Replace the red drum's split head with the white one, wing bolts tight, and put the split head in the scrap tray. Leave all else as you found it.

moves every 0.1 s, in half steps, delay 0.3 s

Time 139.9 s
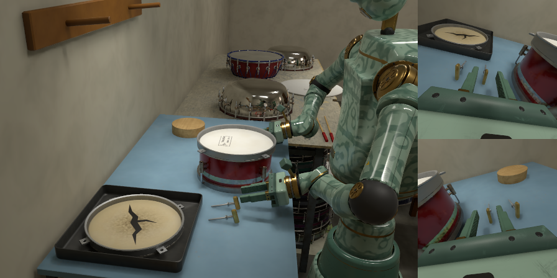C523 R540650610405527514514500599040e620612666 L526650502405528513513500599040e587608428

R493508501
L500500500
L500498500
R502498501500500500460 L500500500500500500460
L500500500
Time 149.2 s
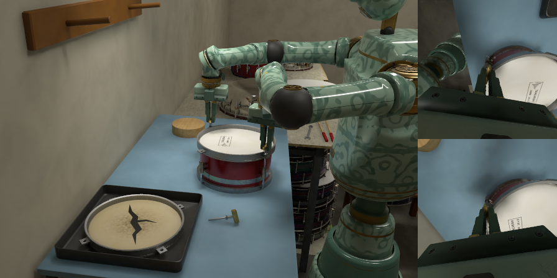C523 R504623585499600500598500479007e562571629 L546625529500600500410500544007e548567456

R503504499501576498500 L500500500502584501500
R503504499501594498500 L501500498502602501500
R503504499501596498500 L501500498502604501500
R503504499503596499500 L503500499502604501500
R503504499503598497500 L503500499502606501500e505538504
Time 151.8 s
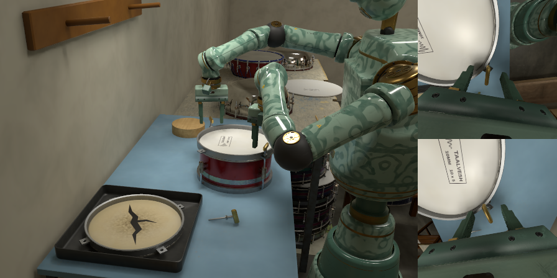C523 R504624585500600499400500491059e562554626 L546625529501600501590499456073e552595461

R503498499498382499500 L500498500501382498500
R502500501498382499500 L500498500500382500500e495466491
R500500500497384501500 L502498501498382499500
R500500500497384501500 L502498501499384497500
R500500500497382501500 L502498501499384497500
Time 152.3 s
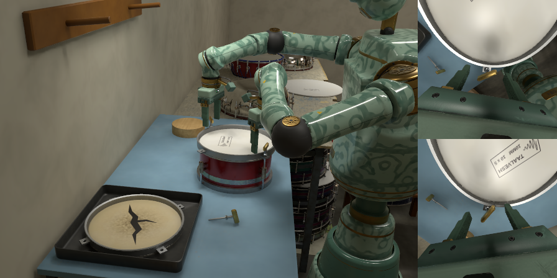C523 R504624585500600500462500407074e562561628 L546625529500600501580499560075e550585457

R500498500497382501500 L501498498498384499500e495470496
R500498500497384501500 L501500498498382499500
R501498498497384501500 L502500501498382499500
R501500498499382502500e499516497 L502498501498384499500
R503500499499382502500 L502498501499384497500
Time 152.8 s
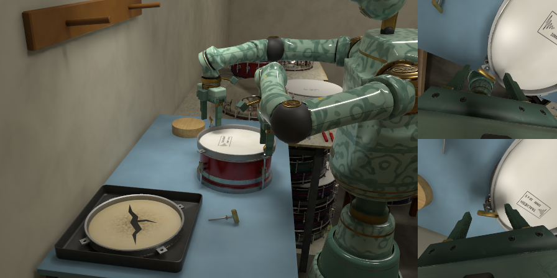C523 R504624585500600499566499425074e562568629 L546625529501600500482500598075e548576456

R502500501500382500500 L500498500501382498500
R500498500497384501500 L500498500498382499500
R501498498497384501500 L502500501499384497500e500472500
R500498500499382502500 L502498501499384497500
R500500500499382502500 L503498499498384499500
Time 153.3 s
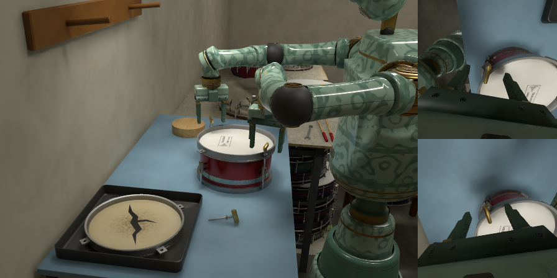C523 R504624585500600499593500537074e562575629 L546625529500600501401500516075e547564456

R500500500498384499500 L503498499498382499500
R500498500498384499500 L500500500499382497500
R500500500497382501500 L500500500499384497500e502472505
R500500500497382501500 L502498501498384499500
R500498500499384502500 L502498501498384499500
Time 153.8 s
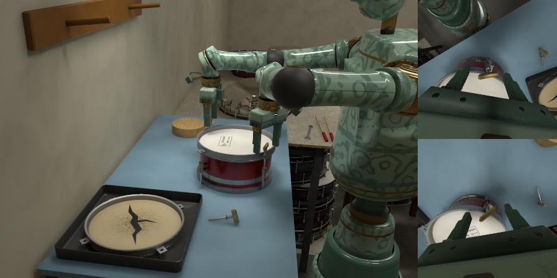C523 R504624585501600499520501598074e563579627 L546625529500600500433501426075e547557457

R502498501499384502500 L502498501498382499500
R501498498497390501460 L501498498500390500460
R501500498498432499460 L501498498500432500460
R500500500500476500460 L500500500501476498460
R502500501500496500466 L502500501501498498460
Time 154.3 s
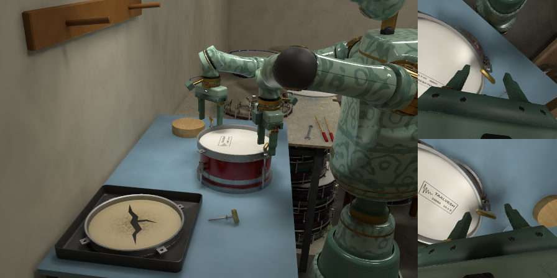C523 R504624585500600499416501554063e563586624 L546625529500600500545500411075e549545460

L502500501500502500465
hold
R499500502500510500500 L500500500500508500500
R499500502502550501500 L500500500502550501500e498524490
R500500500502594501500 L500500500501594503500
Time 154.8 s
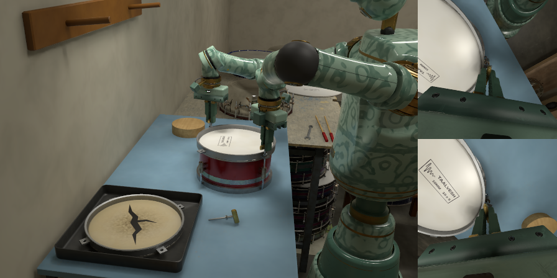C523 R504624585501600499410501544007e563586624 L546625529501600501554500416007e549545461

R500500500503614499500 L500500500501614503500
R502500501501620498500 L500500500502618501500
R502500501501620498500 L499500502504618502500
R502500501503618499500 L499500502504618502500
R502500501503616497500 L500500504504618502500e498540490
